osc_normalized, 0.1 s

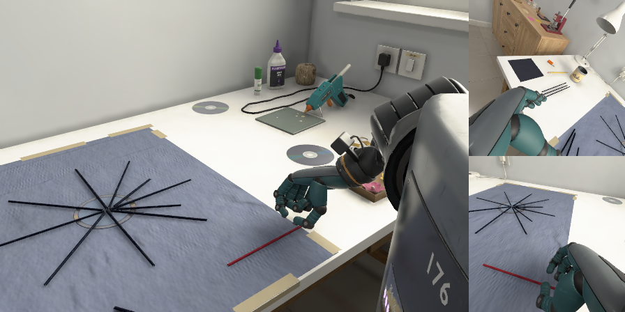R 175 -429 785, 36 36 -86, 69 -73 -1, 7, tips 17 31 106, 18 63 108, 6 44 74, -10 40 66, -22 39 60. L 463 56 944, 22 -83 -51, -90 -38 23, 96, tips 15 12 123, 21 -106 124, 4 -106 125, -13 -107 122, -28 -104 102. Camera 205 197 1240, 10 -88 -46, -99 -12 1

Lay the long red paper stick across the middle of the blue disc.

[0.000, -0.004, -0.024, -0.019, 0.017, 0.014, 0.84, 0.000, 0.000, 0.000, 0.000, 0.000, 0.000, 0.000, 0.000, 0.000, 0.000, 0.000, 0.000, 0.000, 0.000, 0.000, 0.000, 0.000, 0.000, 0.000, 0.000, 0.000, -1.00, 0.000, 0.000, 0.000, 0.000, 0.000, 0.000, 0.000, 0.000, 0.000, 0.000, 0.000, 0.000, 0.000, 0.000, 0.000]
